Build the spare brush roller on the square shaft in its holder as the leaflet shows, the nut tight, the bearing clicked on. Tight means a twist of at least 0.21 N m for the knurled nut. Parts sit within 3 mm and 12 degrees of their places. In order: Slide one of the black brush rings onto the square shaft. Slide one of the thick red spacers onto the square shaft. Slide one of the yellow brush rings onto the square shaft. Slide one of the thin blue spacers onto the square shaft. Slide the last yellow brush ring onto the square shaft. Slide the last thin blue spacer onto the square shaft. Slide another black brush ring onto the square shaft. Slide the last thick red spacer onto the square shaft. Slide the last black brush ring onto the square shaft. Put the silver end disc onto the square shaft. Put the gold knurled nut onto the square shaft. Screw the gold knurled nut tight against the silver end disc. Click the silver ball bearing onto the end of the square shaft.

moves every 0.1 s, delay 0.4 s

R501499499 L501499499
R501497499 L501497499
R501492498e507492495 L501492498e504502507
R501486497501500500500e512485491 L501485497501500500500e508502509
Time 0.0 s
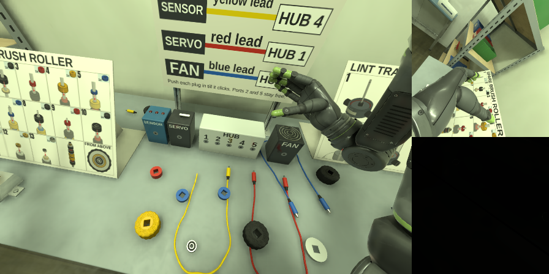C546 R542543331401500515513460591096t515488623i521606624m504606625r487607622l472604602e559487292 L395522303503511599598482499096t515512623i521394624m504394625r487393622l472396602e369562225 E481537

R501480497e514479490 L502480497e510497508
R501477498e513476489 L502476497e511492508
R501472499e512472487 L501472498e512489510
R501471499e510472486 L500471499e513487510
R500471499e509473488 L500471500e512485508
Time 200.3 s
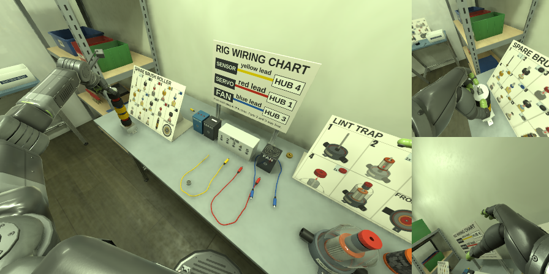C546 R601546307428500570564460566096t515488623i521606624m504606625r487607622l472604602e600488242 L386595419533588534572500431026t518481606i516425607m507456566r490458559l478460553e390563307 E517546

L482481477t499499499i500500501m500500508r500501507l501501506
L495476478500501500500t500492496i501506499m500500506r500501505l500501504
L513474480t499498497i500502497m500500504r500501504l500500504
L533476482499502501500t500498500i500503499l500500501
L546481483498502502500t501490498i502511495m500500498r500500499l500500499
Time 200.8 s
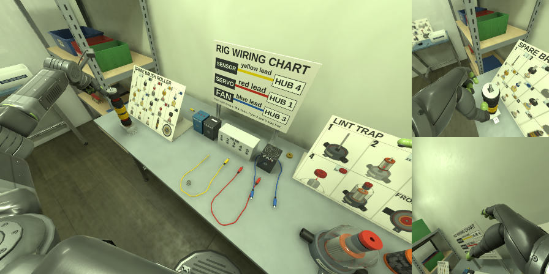C546 R601546307428500570564460566096t515488623i521606624m504606625r487607622l472604602e601488242 L379591412533588534572500431033t516486610i516419611m507457570r490459562l479461556e383561300 E517546

L552485482497502502500t500499500i500499500m499500500r500500501l500500501e498493498
L553488481497503502500i500498500l500500501e500496500
L552490478497503503500t500506500m500500501e501497502
L552493476497504503500t500503500e503502504
L550495473497504503500e503502504
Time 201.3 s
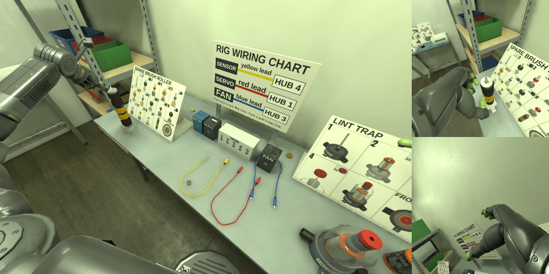C546 R601546307428500570564460566096t515488623i521606624m504606625r487607622l472604602e601488242 L395581402531590531570500429018t516476606i517430606m506457573r490460565l479461559e379557295 E517546

L549498470496504503500e504500506
L547502468496504503500
L544506466496504503500
L541511463497504503500
L537515461497504503500
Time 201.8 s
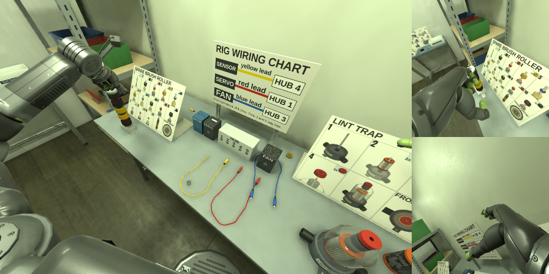C546 R601546307428500570564460566096t515488623i521606624m504606625r487607622l472604602e600488242 L420578389528593525566500425026t516482606i516424608m506457574r490460566l479461560e380557296 E517546

L533519461497503503500
L528521462497503503500
L522520466497503502500
L515516474498502501500
L508509485
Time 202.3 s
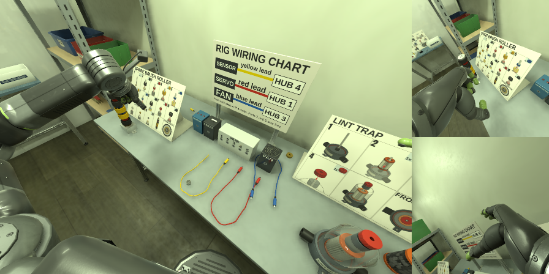C546 R601546307428500570564460566096t515488623i521606624m504606625r487607622l472604602e600488242 L440584371524595519562500421026t516482606i516424608m506457574r490460566l479461560e381558298 E517546

L503503494
hold
hold
hold
hold
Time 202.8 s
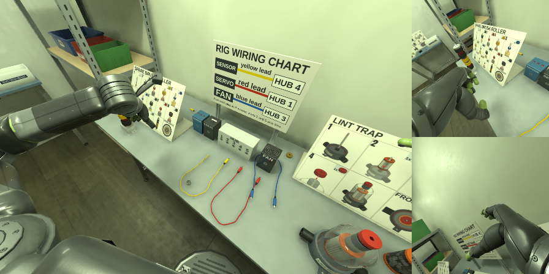C546 R601546307428500570564460566096t515488623i521606624m504606625r487607622l472604602e600488242 L447591360522596517560500420026t516482606i516424608m506457574r490460566l479461560e381560298 E517546

L500499500
L500500500
hold
L500500500
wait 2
B500500498
B499500491
B499499482
B498499471
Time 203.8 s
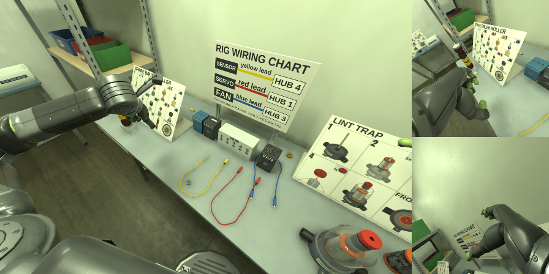C546 R601546307428500570564460566096t515488623i521606624m504606625r487607622l472604602e600488242 L447591360522596516560500420026t516482606i516424608m506457574r490460566l479461560e381560298 E517546

B498498462
B497498452
B496498444
B495498436
B495497429
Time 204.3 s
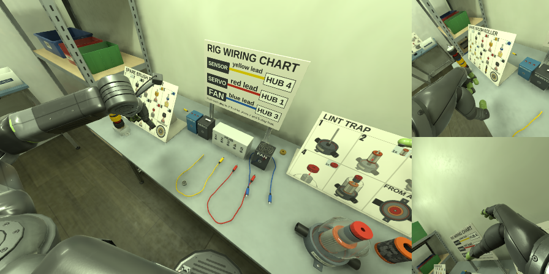C546 R601546307428500570564460566096t515488623i521606624m504606625r487607622l472604602e600488242 L447591360522596516560500420026t516482606i516424608m506457574r490460566l479461560e381560297 E517546

B495497424
B495497420
B494497416
B494497415
B494497415
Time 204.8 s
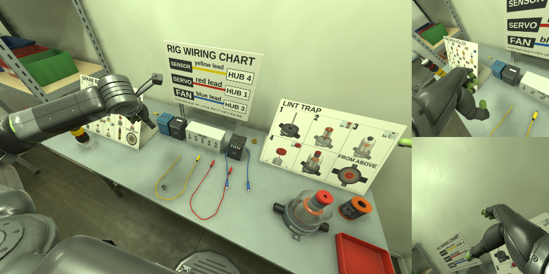C546 R601546307428500570564460566096t515488623i521606624m504606625r487607622l472604602e600488242 L447591360522596516560500420026t516482606i516424608m506457574r490460566l479461560e381560298 E517546

B494497415
B494497417
B494498419
B495498424
B496497430
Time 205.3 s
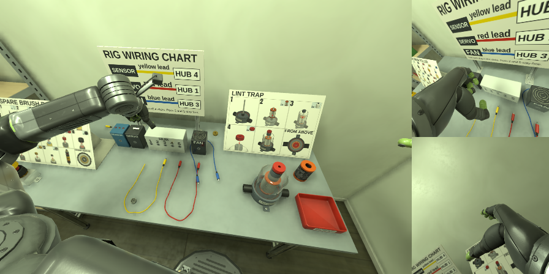C546 R601546307428500570564460566096t515488623i521606624m504606625r487607622l472604602e600488242 L447591360522596516560500420026t516482606i516424608m506457574r490460566l479461560e381560298 E517546

B496497437
B496498443
B496499452
B497499461
B498499471
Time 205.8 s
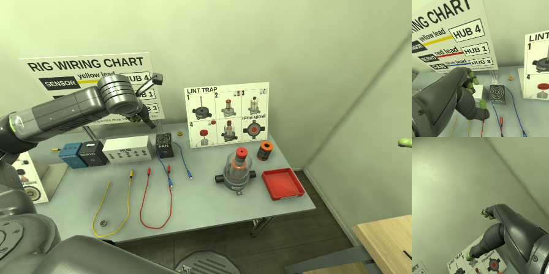C546 R601546307428500570564460566096t515488623i521606624m504606625r487607622l472604602e600488242 L447591360522596516560500420026t516482606i516424608m506457574r490460566l479461560e381560298 E517546

B499499481
B500499490
hold
hold
hold
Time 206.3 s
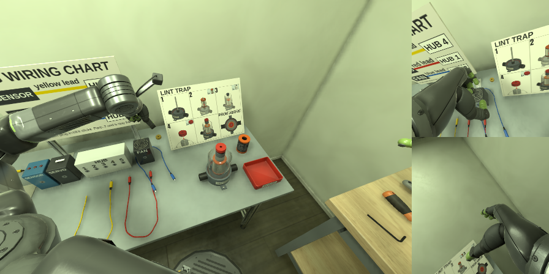C546 R601546307428500570564460566096t515488623i521606624m504606625r487607622l472604602e600488242 L447591360522596516560500420026t516482606i516424608m506457574r490460566l479461560e381560298 E517546

hold
hold
hold
hold
E505500
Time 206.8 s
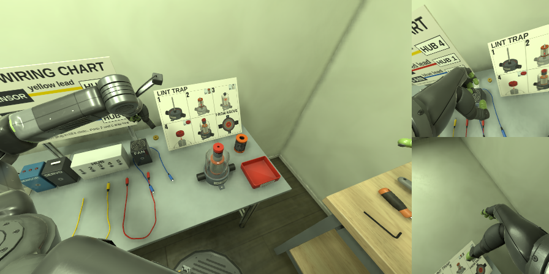C546 R601546307428500570564460566096t515488623i521606624m504606625r487607622l472604602e600488242 L447591360522596516560500420026t516482606i516424608m506457574r490460566l479461560e381560297 E517546

E525500
E557500
E593500
E619500
E630500
E623500
E599500
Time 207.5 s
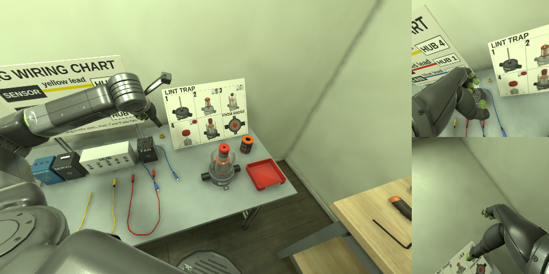C546 R610546294438500578572460557096t515488623i521606624m504606625r487607622l472604602e601488229 L463591365524596513549500413026t516482606i516424608m506457574r490460566l479461560e390560312 E524546

E562500
hold
hold
hold
hold
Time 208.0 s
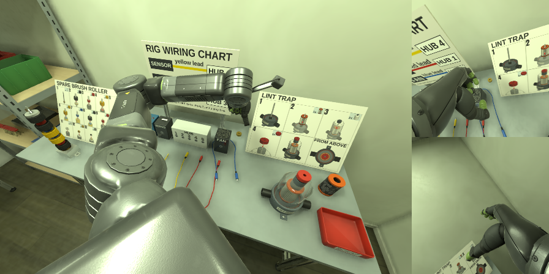C546 R627546219493500600592460506096t515488623i521606624m504606625r487607622l472604602e583488171 L547591361527596497491500400026t516482606i516424608m506457574r490460566l479461560e457560359 E559546

hold
hold
L502512500503502503500
L503525500506505505500
L504537501509507506500
L505541503511507506500
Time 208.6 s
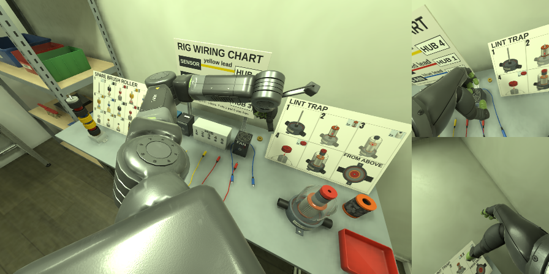C546 R626546211500500600592460500096t515488623i521606624m504606625r487607622l472604602e579488165 L556591358527596495484500401026t516482606i516424608m506457574r490460566l479461560e466560361 E563546

L506543506511507506500
L507542510510508506500
L508540516508507507500
L509537521507507508500
L510533525504506508500e510507499
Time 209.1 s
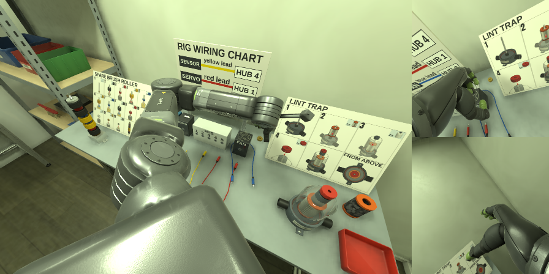C546 R626546211500500600592460500096t515488623i521606624m504606625r487607622l472604602e579488165 L558609360517598507473512404026t516482606i516424608m506457574r490460566l479461560e469567361 E563546

L510530526502506508500
L510525527501505507500
L509523525500505507500
L509520524500504506500
L508518523499504506500
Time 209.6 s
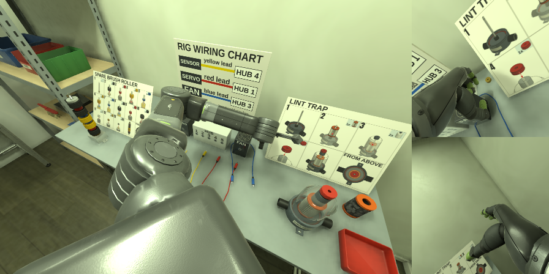C546 R626546211500500600592460500096t515488623i521606624m504606625r487607622l472604602e579488165 L562628371505599515460516410026t516482606i516424608m506457574r490460566l479461560e474572360 E563546

L507516522499504506500
L507514521499503505500
L507513519499503504500
L506513517499503504500
L505512516499503504500
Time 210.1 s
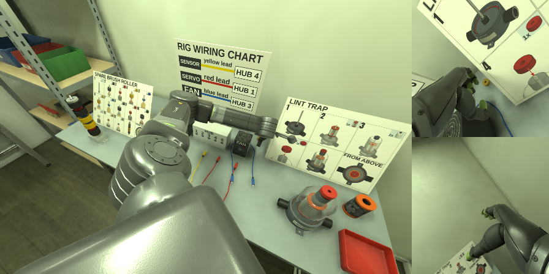C546 R626546211500500600592460500096t515488623i521606624m504606625r487607622l472604602e579488165 L566639383494599514451509413026t516482606i516424608m506457574r490460566l479461560e480575359 E563546

L505511515499502504500
L505510514499502503500
L504510512500502503500
L503510511500502502500
L503509509500501502500
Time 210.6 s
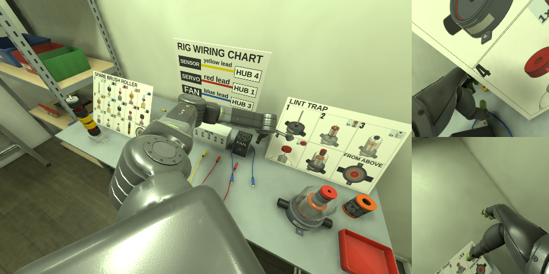C546 R626546211500500600592461500096t515488623i521606624m504606625r487607622l472604602e579488165 L569647393487598512446503416026t516482606i516424608m506457574r490460566l479461560e486578357 E563546

hold
hold
hold
hold
hold
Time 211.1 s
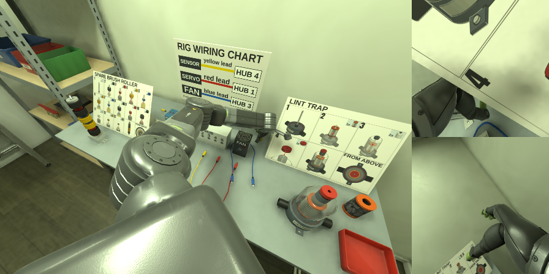C546 R626546211500500600592461500096t515488623i521606624m504606625r487607622l472604602e579488165 L571652398483598512444500417026t516482606i516424608m506457574r490460566l479461560e492580356 E563546

hold
L499504500
L499508500
L499509499499501500500
L500506499
L500503499500500500500
hold
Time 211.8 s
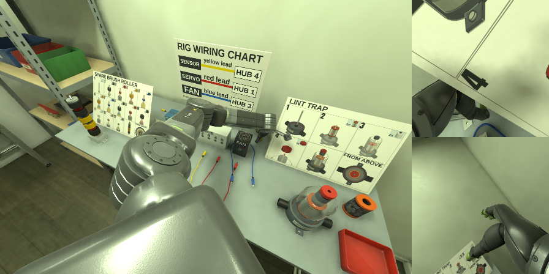C546 R626546211500500600592461500096t515488623i521606624m504606625r487607622l472604602e579488165 L571653398483598512444500417026t516482606i516424608m506457574r490460566l479461560e492580356 E563546

L499499499
Lt500497500i500503500
Lt501492500i501509500
Lt501488500i501512500
Li501512500
Li501505500
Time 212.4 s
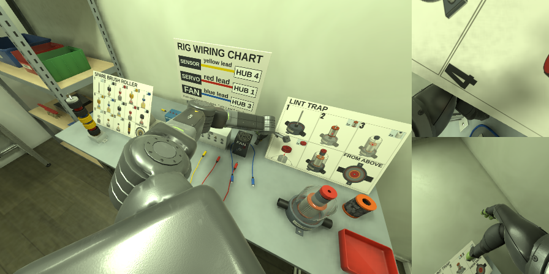C546 R626546211500500600592461500096t515488623i521606624m504606625r487607622l472604602e579488165 L571655398483598511444500417026t516482606i516424608m506457574r490460566l479461560e492581355 E563546

Lt499506499i500501498r500500499l500500499
Lt500504498i501504497m500500498r500500498l500500498
Lt500501498i501506497m500500497r500500497l501500497
Li501505498m500500497r500500497
Lt501495499i501506499m500500497r500500497l501499497
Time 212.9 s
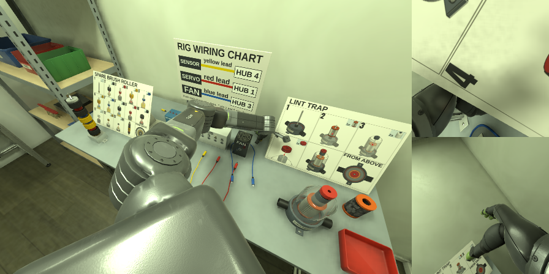C546 R626546211500500600592461500096t515488623i521606624m504606625r487607622l472604602e579488165 L571655398483598511444500417013t517473607i517434609m506457574r490460566l479461560e492581355 E563546

Lt500495499m500500497r500500497
Li501507498m500500497r500500497l501500498
Lm500500497r500500497l500500498
Lm500500497l500500498
Lm500500497r500499497l500500498
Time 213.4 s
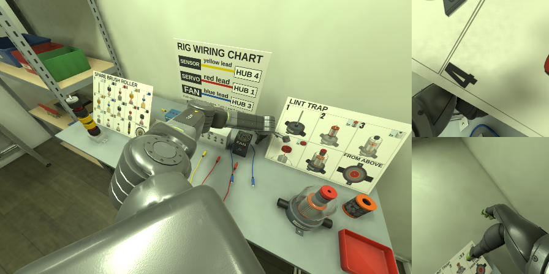C546 R626546211500500600592461500096t515488623i521606624m504606625r487607622l472604602e579488165 L571655398483598511444500417014t517475606i518436607m506457570r490460562l479460556e492581355 E563546

hold
L499496500m500499498l500499498e500495502
L499493500
L499489499m500499498r499499499
L499488496500500499500
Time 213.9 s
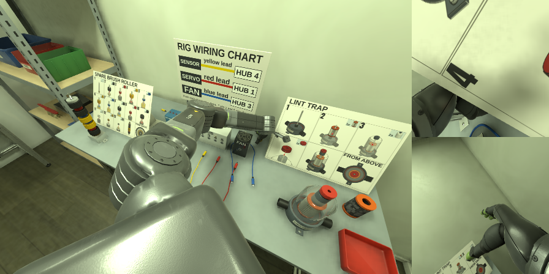C546 R626546211500500600592460500096t515488623i521606624m504606625r487607622l472604602e579488165 L571655398483598511444500417013t517474607i518436608m506456565r491459558l479460553e492581355 E563546

L497485492
L494485488501500498500r500499499l500499499
L493484484502500497500
L491485482501500497500
L492484480501500497500
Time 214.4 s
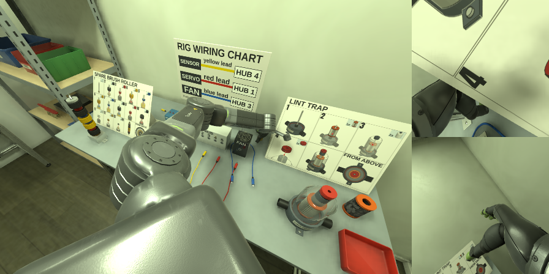C546 R626546211500500600592461500096t515488623i521606624m504606625r487607622l472604602e579488165 L571652397483598511444500417014t517474607i518436608m506455563r490458557l479459551e490579356 E563546

L491483478501500497500
L490481476502500497500
L489480474501500497500
L489479472501500496500
L489477470501500496500
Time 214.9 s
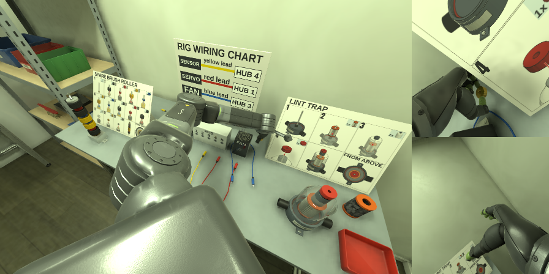C546 R626546211500500600592460500096t515488623i521606624m504606625r487607622l472604602e579488165 L567644389488598514444505417014t517474607i518436608m506455563r490458556l478458551e482576358 E563546

L489474468501501496500
L490471467501501497500
L493466466500502498500e494487503
L497463467499503500500
L503459471498505503500
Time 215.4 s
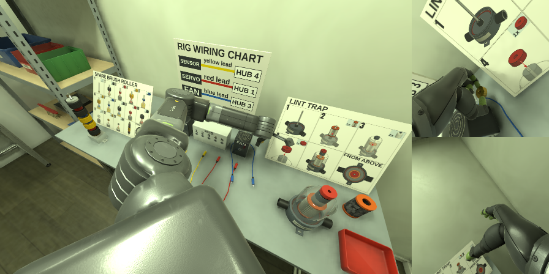C546 R626546211500500600592460500096t515488623i521606624m504606625r487607622l472604602e579488165 L562634375495598517444511418014t517474607i518436608m506455563r490458556l478458551e473572360 E563546

L508456475497507505500
L514454479496509507500
L517454480496510508500
L515455481498512508500
L512456480501513506500
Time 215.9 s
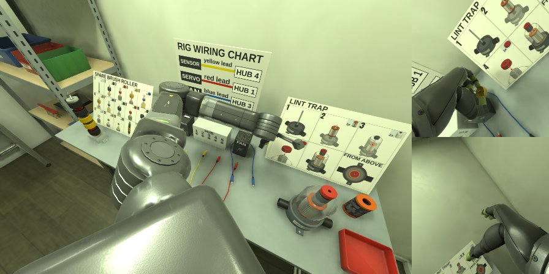C546 R626546211500500600592460500096t515488623i521606624m504606625r487607622l472604602e579488165 L561615359497599516440511421014t517474607i518436608m506455563r490458556l478458551e474566361 E563546

L508461483501511504500
L506468487501509503500
L503481493500505502500t498497498r500499500
hold
hold
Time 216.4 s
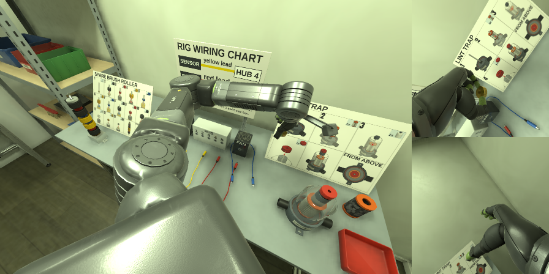C546 R626546211500500600592461500096t515488623i521606624m504606625r487607622l472604602e578488165 L567593349488598515425501434014t517474607i518436608m506455563r490458556l478458551e486561361 E563546

L499499500
hold
B499504505
B497511515
B494519526
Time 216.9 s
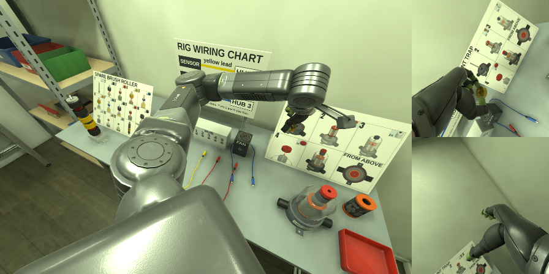C546 R626546211500500600592461500096t515488623i521606624m504606625r487607622l472604602e579488165 L569587347487598516421500439014t516474607i518436608m506455563r490457556l478458551e488560361 E563546

B491526537
B489534547
B486540556
B484546565
B482550571
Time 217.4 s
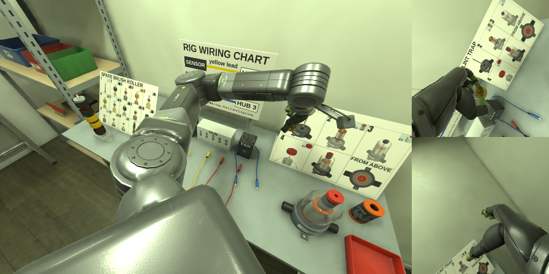C545 R626546211500500600592461500096t515488623i521606624m504606625r487607622l472604602e577488169 L568587347487598516421500439014t516474607i518436608m506455563r490457556l478458551e483560364 E563546

B480554576
B478558581
B478559583
B478560585
B477559584
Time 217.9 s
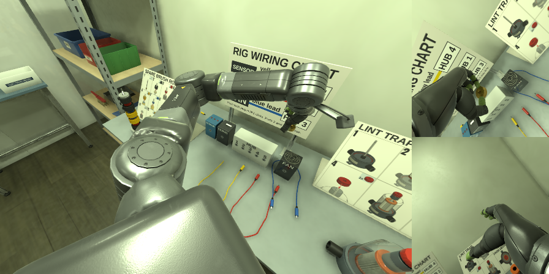C546 R626546211500500600592461500096t515488623i521606624m504606625r487607622l472604602e577488170 L568587347487598516421499439014t516474607i518436608m506455563r490457556l478458551e481560363 E563546

B478557582
B479556579
B481553575
B483548568
B485542560
